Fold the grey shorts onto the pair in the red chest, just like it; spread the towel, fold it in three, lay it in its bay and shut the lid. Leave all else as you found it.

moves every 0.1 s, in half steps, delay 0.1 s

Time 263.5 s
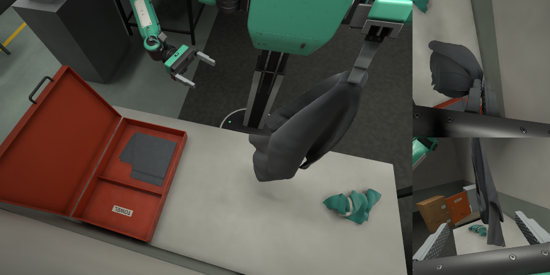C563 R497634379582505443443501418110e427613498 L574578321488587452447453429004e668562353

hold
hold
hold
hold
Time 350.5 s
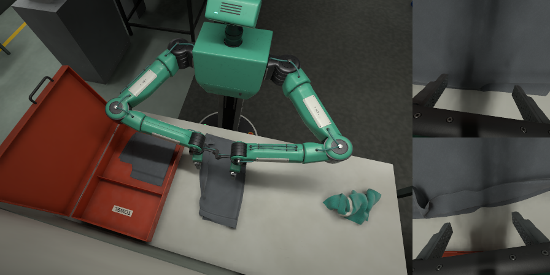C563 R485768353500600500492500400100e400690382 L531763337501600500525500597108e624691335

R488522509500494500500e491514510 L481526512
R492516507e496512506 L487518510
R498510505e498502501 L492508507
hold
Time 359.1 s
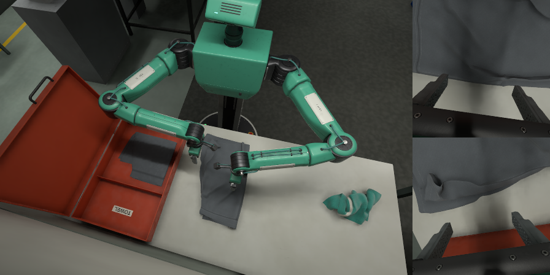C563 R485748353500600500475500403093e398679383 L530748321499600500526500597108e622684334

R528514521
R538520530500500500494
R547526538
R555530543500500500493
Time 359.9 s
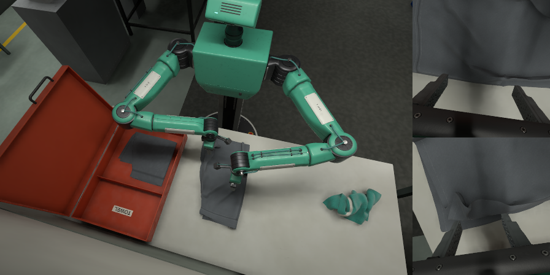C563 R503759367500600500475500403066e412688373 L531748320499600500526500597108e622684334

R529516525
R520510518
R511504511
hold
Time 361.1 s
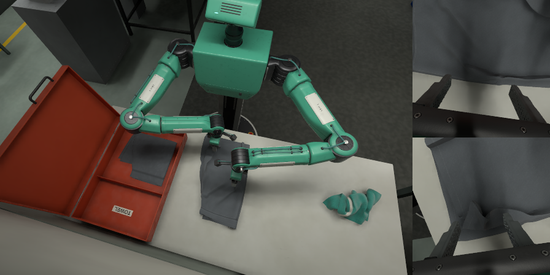C563 R507763373500600500475500403071e416692371 L532749328500600500525500597097e624684334

R461508515 L518512585
R457512517500498500506 L519518593500498500493e513508506
R459514516 L516524590
R463518516501498502505 L515528582500496500494
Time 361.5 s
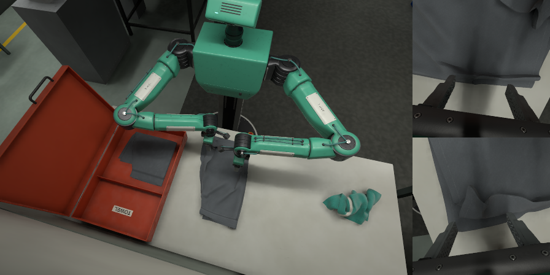C563 R498766376501600500476500403082e407692377 L536753347500600499523501597084e627686336

R469522514 L512532575
R475522512500498500500 L508536565502498499500
R480524510 L505542556502498499500
R487526510 L502546549500496500500
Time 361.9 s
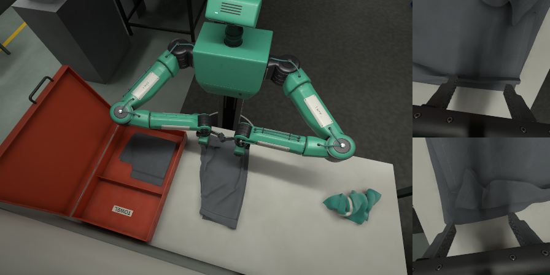C563 R493771378500600500478500403087e403694380 L538760359500600500521500598078e626691336

R490532508 L499554541500496500500
R493538509500500500503 L496560534500494500497
R496536506e505516502 L496562523
R499530503 L498556511500496500500
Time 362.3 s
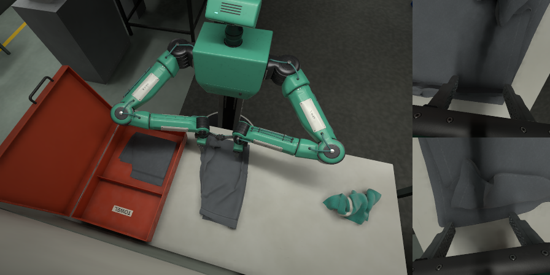C563 R491778380500600500478500403090e401699383 L537773368501600500518500598075e623701336

R501520502 L500542504
R501514502 L499530503e498510501
L501514502
L501502502
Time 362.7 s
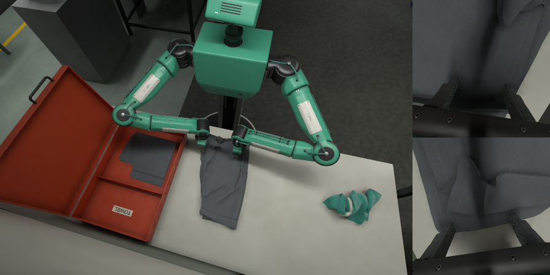C563 R491783380500600500478500403090e402701383 L537782368501600500516500599075e621707337

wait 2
L501500502500502500500
L504500500
L507498502500504500500
L510498503500504500500
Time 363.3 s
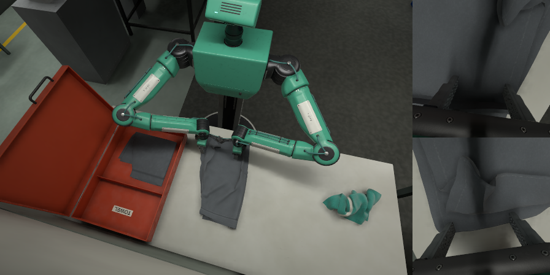C563 R491783380500600500478500403090e402701383 L537782368501600500517500599075e622706337

L511500502500506500500
L513500501500506500500
L515500500500506500500
L515500500500506500500
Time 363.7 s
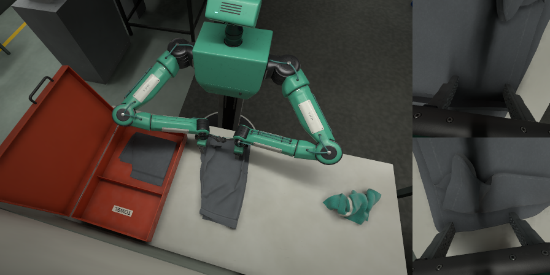C563 R491783380500600500478500403090e402701383 L540782368500600500522500598075e625705338

L513498501500506500500
L511498500500506500500
R499502503 L509500501
L505500502500502500500
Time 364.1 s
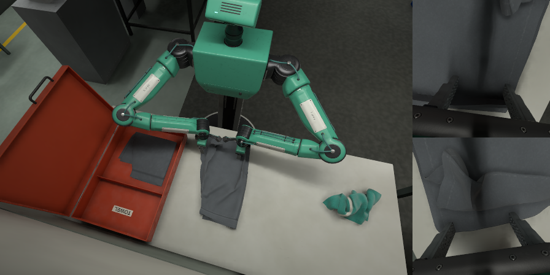C563 R491783380500600500478500403090e402701383 L543782368500600500526500597075e627704339

L503500501
hold
hold
L503496501
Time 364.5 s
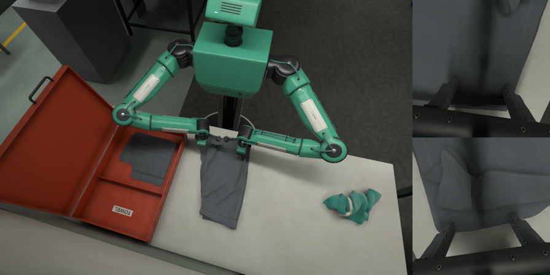C563 R491783380500600500478500403090e402701383 L543782368500600500527500596075e628704339

L504494500
L508496499
L513496499
L514498499
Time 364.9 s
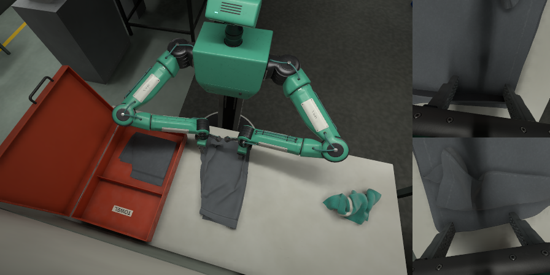C563 R491783380500600500478500403090e402701383 L545781368500600500526500596075e630703340

L518498497
L520498496
L520500496
L522500496
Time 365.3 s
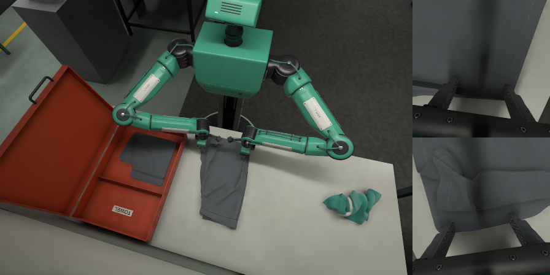C563 R491783380500600500478500403090e402701383 L550781367500600500526500596075e635702342

L524498495
L522498496
L516500498
L512500497
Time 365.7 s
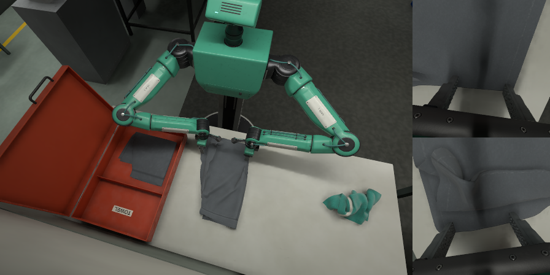C563 R491783380500600500478500403090e402701383 L554781365500600500527500596075e641700345

L510498498
hold
hold
hold
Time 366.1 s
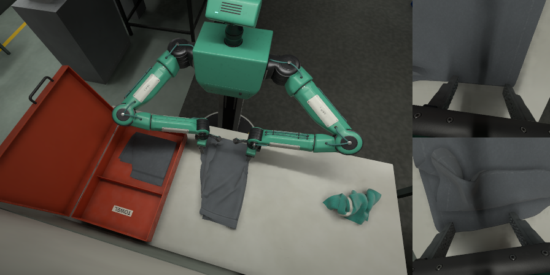C563 R491783380500600500478500403090e402701383 L556781365500600500527500596075e642700346

hold
hold
L499500503
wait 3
R501486502501500502494 L499500503
R501468502501500502490
R504458500500500500494 L499500503
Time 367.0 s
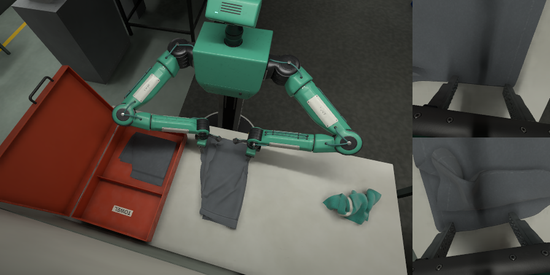C563 R491782380500600500478500403084e402700383 L555782365500600500527500596075e642700346

R511454500500500500492 L499502503
R533458498500502500500 L497504503
R558464490500504500494
R572474487 L498502501
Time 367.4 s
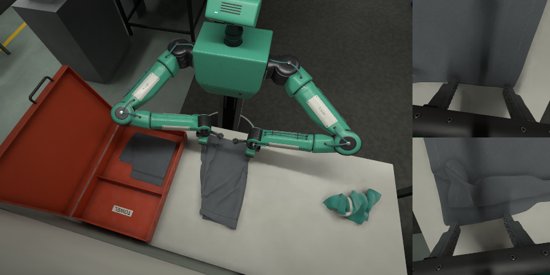C563 R496771379500600500477500403066e408696377 L555782365500600500527500596075e641701346

R577484487498502501494e572500453 L498502501
R567492489 L499502503
R550496491500502500500 L499502503
R525498499
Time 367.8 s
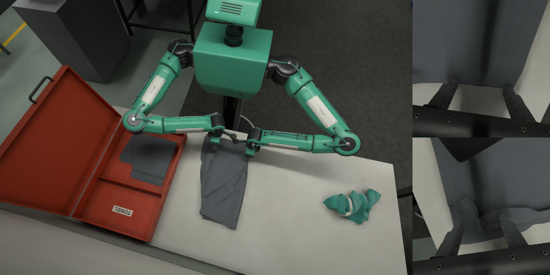C563 R510768376499600500475499403060e420696370 L555783365500600500527500596075e641701346

R507498502
hold
hold
hold
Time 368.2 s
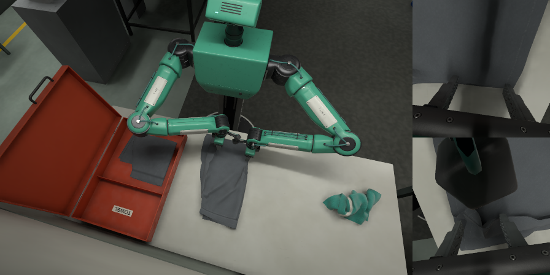C563 R514768376499600500475500403060e423697368 L555783365500600500527500596075e641701346

hold
R496500501
hold
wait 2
R499500503500496500497
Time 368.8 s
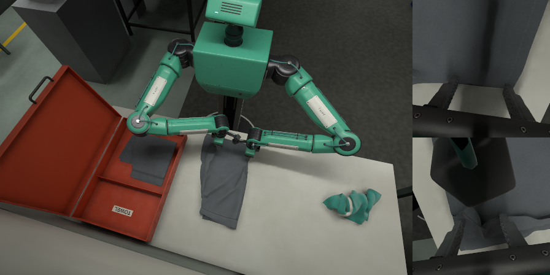C563 R514768376500600500475500403060e423697368 L555783365500600500527500596075e641701346

R500500504500490500500
R500500506499484498500
R499500509499478498500
R500500511500472500500
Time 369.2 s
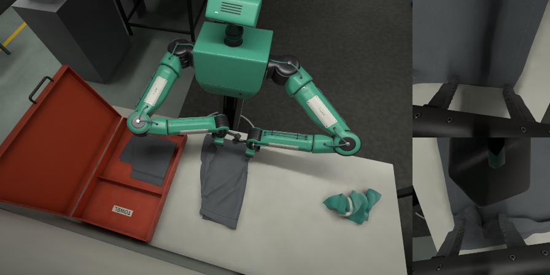C563 R514769376500600500482500402057e423697368 L555783365500600500527500596075e641701346

R503500512500468500497
R503500514500466500500
R503502514500466500500
R503502512500466500500
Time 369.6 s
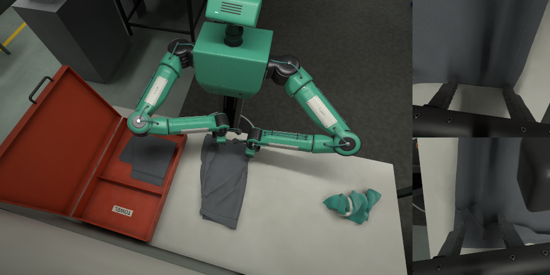C563 R514769379500600500508500400054e425695367 L555783365500600500527500596075e641701346

R500500511500466500497
R500500511499470498500
R502500510499476498500
R501500508500482500500
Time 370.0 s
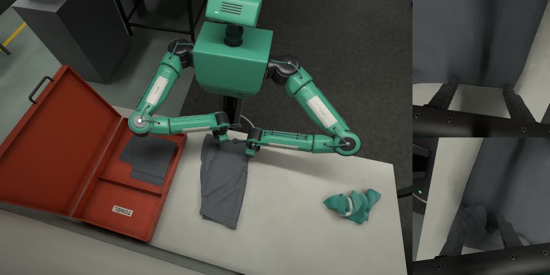C563 R515769380500600500530500405051e425694367 L555783365500600500527500596075e641701346

R500500506500488500500
R500500504500494500500
hold
R498498501
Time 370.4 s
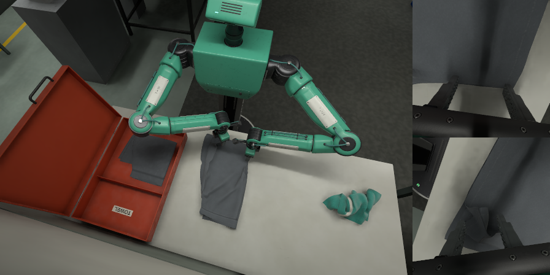C563 R515770381500600500539500408051e426693366 L555783365500600500527500596075e641701346

hold
R499500503500500500497
R499504503
R500512500
R499520498e506506500
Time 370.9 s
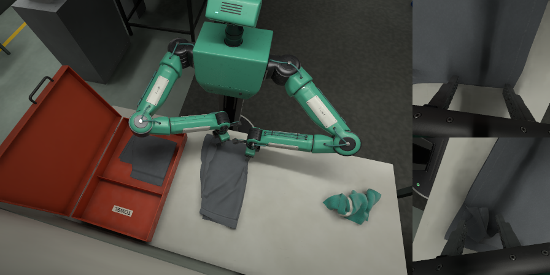C563 R515771381500600500539500408048e426693366 L555783365500600500527500596075e641701346

R501524497500500500496
R501524497
R502524499
R500520500
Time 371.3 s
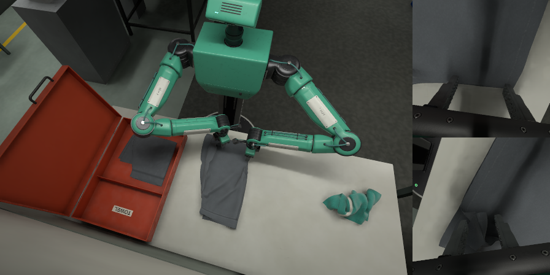C563 R516776380500600500539500408044e427696366 L555783365500600500527500596075e641701346

R500514500
R500508500
R501502502500500500497
R499498503
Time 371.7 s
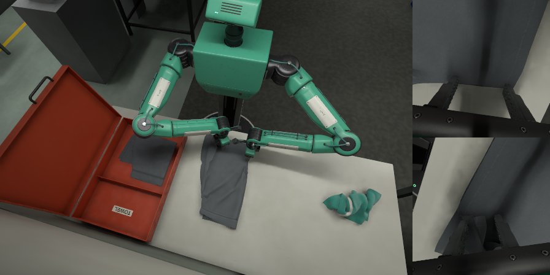C563 R516779380500600500539500408043e428698366 L555783365500600500527500596075e641701346

hold
hold
hold
R499498503500500500494
hold
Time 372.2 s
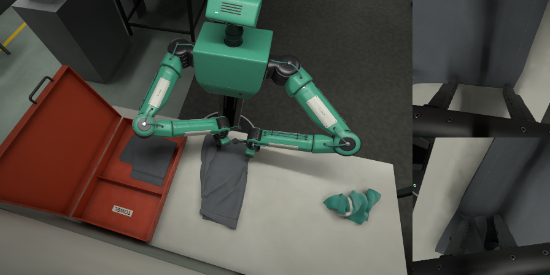C563 R516779380500600500539500408041e428698366 L555783365500600500527500596075e641701346

hold
hold
R500500500500500500493
hold
R499498503
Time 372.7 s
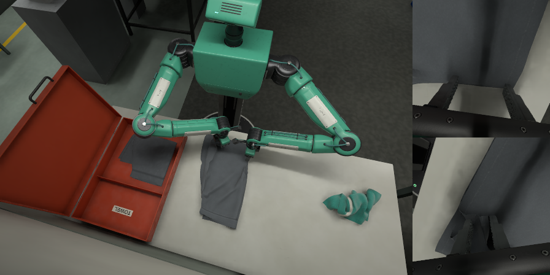C563 R516779380500600500539500408028e428698366 L555783365500600500527500596075e641701346

hold
hold
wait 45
R499500503500500500492
hold
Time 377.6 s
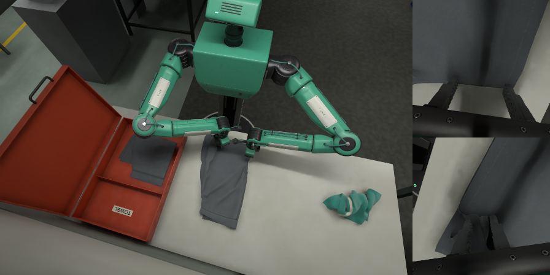C563 R516779380500600500539501408020e428698366 L555783365500600500527500596075e641701346

hold
hold
R498498501497500499493
hold
R499498503500500500500
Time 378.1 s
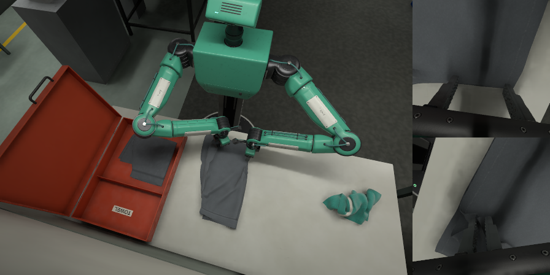C563 R516779380500600500539500408013e428698367 L555783365500600500527500596075e641701346

hold
R501500502500500500495
hold
hold
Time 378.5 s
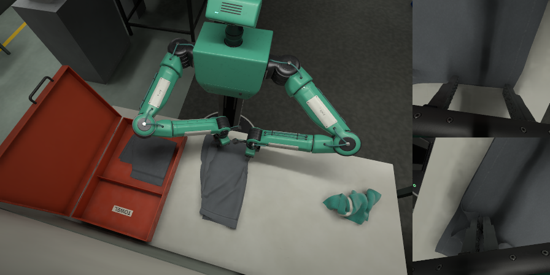C563 R516779380500600500539500408007e428698366 L555783365500600500527500596075e641701346

hold
R498498501500500500495
hold
hold
